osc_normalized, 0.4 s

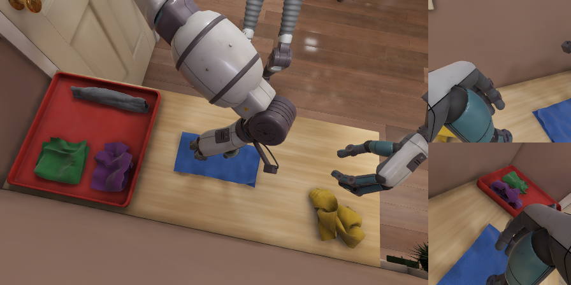R 806 -176 79, -1 1 -100, 13 -99 -1, 46, tips 21 25 153, 30 91 154, 6 91 154. L 810 150 181, -11 -56 -82, -98 19 1, 38, tips 22 -29 154, 30 -87 155, 5 -88 155. Base. Camera 980 -177 765, -29 -1 -96, -14 99 3

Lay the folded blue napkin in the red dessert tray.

[-0.019, 0.038, -0.085, -0.014, 0.000, -0.136, 0.22, 0.000, 0.000, 0.000, 0.000, 0.000, 0.000, 0.000, 0.000, 0.000, 0.000, 0.000, 0.000, 0.000, 0.000, 0.000, 0.36, 0.000, 0.000, 0.000, 0.000, 0.000, 0.000, 0.000, 0.000, 0.000, 0.000, 0.000, 0.000]
